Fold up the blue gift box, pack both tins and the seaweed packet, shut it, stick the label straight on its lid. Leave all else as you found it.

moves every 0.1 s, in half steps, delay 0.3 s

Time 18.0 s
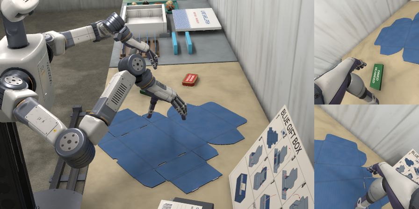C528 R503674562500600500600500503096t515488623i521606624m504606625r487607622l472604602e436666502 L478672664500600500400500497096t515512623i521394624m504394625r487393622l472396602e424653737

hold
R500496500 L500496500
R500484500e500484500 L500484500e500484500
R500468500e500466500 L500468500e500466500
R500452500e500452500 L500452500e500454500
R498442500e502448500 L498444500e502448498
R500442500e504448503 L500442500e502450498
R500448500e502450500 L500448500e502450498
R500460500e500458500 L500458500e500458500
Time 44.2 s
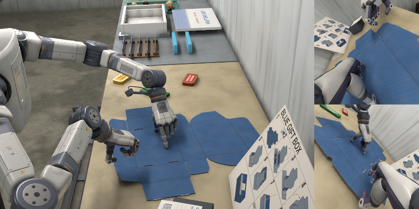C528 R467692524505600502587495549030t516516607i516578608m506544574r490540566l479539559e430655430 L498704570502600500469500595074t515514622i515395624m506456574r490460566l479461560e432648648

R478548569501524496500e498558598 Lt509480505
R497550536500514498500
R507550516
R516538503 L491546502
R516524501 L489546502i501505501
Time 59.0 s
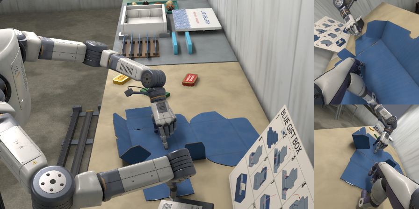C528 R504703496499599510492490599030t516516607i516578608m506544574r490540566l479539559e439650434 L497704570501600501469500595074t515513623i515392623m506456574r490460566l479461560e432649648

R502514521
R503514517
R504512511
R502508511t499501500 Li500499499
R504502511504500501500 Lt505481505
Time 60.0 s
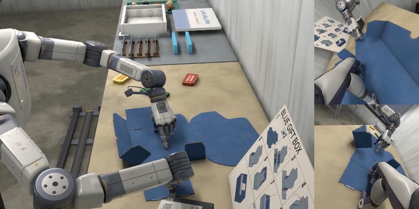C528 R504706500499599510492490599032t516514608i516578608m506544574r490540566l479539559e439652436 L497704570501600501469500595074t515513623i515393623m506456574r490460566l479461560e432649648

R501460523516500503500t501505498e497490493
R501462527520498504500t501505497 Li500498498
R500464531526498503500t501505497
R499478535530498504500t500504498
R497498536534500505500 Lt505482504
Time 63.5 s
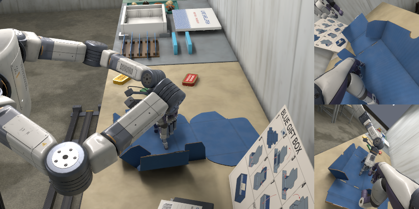C528 R499666524499599511492489599029t516517607i516578608m506544574r490540566l478539559e449638440 L497704570501600501469499595074t515513623i515392623m506456574r490460566l479461560e432649648

R508508502t499496505i499505506 L498516502
R507510506500500500500t499496504 L498484502t504482504i500499499e498486510
R505518515499502496500t500496505i500505506 L495450503498498502500t502486503i500505502
R501542543496504489500t501494510i500509512 L487424516498488500500t499499500i500506502
R498568571493504482500t500494510i500502507 L470418535498478500500t497503498i500510501
R499588594492506478500t500486510i500513507 L445438560498460498500i500505500
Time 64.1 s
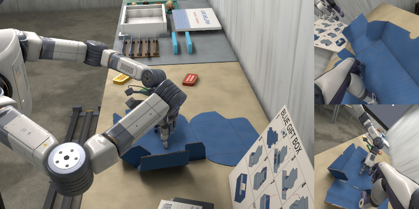C528 R500667524499599511492489599034t515513610i515582613m506544574r490540566l478539559e449638440 L497703571500600501469499595066t517505625i515393623m506456574r490460566l479461560e432648648

R502596600491508476500t499493506i500503503 L421462576498446498500t499496499i500508500
R502598600491508476500t500487502i500510502 L398478577496438499500i500505499
R500588592493506476500t501489500i501508500 L388484569496438499500t500495498i500509496
R501566566495504483500t501490499i500510499 L384500558498438500500t501492493i500511487
R501544537498504489500t500495499i500506499e507514526 L383520552498436500500t500492489i500510486
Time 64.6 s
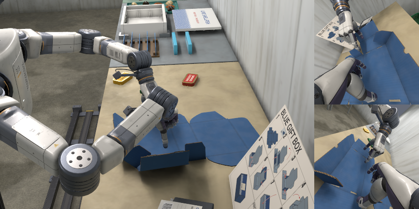C528 R501683541513599505496496600055t515500624i515595625m506544574r490540566l478539559e452644448 L488687581501600500446500584055t515500625i515404625m506456574r490460566l479461560e422639664

R503524513 L392546541498438500500t501490484i500503492
R502514502 L404558531498442500500t499496491i500503494
R500508500 L435550519500458500500t499497495i500501498
R500510498 L465532509500476500500t499498501i500504499m500500499r500500499
R502510498 L489516502t500499499i500499500m501500500r499500500
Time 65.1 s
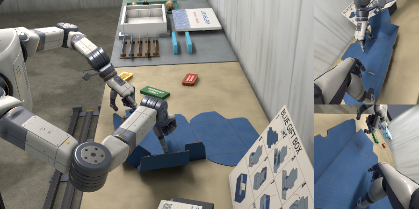C528 R502698555525597500499500600071t515488623i515605624m506544574r490540566l478539559e455650458 L458691597503600499409503541033t516486611i515419612m506456574r490460566l479461560e392640681

R502510498 Lt500497499i500503499m500500499r500500499l500500499
R500508500 Lt501494498i501506498m500500497r500500497l500500497
R498508502 Lt501492499i501508498
R500510500 Lt501494498i501506497m500500497r500500497l501500497
R500510500 Lt500505499i499495499m500500503r500500502l500500502
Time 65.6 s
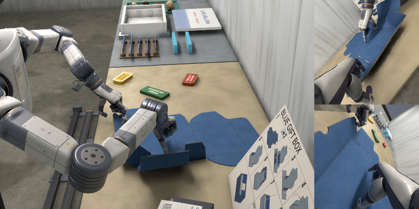C528 R502700555525597500499500600071t515488623i515606624m506544574r490540566l478539559e455651458 L451697599503600499404503526029t515483608i516423609m506456574r490460566l479461559e389642681

R500510500 Lr500500502l500500502
R500510500 Li499494501
R500516500 Lm500500501r500499501l500500502
R500524500 Lr500499501l500500501
R500530500
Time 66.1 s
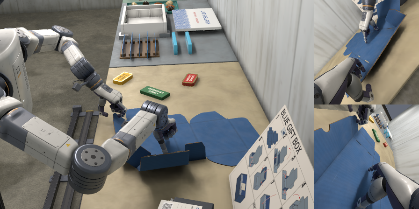C528 R502702555525597500499500600071t515488623i515606624m506544574r490540566l478539559e454652459 L451697599503600499404503526026t516482607i516424607m506456573r490460565l479461558e389642681

R500536500
R500544498i501500500
R503550496
Rt503504502i503501501
Rt504506503i504500501
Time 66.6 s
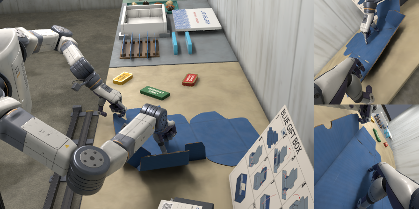C528 R502704555526596501499499600074t513486622i513605624m506544574r490540566l478539559e454654459 L450696599504600499404504526030t516484607i516423607m506456574r490460566l478461559e389642681

Rt505507503i505499501
Rt506508503i506498501
Rt507509503 L508502502
Rt507510504i506497502
Rt507511504i506496502
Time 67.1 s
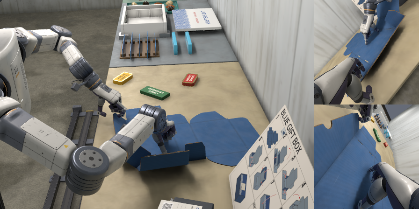C528 R501704556527596501500499600077t512483621i512607623m506544574r490540566l478539559e454654459 L450696599504600499404504526030t516484607i516423607m506456574r490460566l478461559e389642681

Rt507512504i506496502 L510504502
Rt508512504i507495502 L514506503
R502548492t508513504
Rt508514505i506493503
Rt508515505i506491503
